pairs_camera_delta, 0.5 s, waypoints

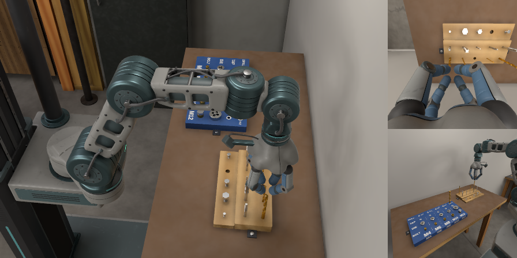R 171 127 1033, 2 70 71, 78 -45 43, 18, tips 0 -19 157, 18 0 157, 0 18 157, -18 0 157. Base. Camera 980, -2 -70 -71

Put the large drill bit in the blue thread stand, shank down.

position x=+2 y=+35 z=+24 rotation rx=-0.3 ry=+0.2 rz=+0.0 grip=+1 thumb thumb_x=+0 thumb_y=+0 thumb_z=+0 index index_x=+0 index_y=+0 index_z=+0 middle middle_x=+0 middle_y=+0 middle_z=+0 ring ring_x=+0 ring_y=+0 ring_z=+0
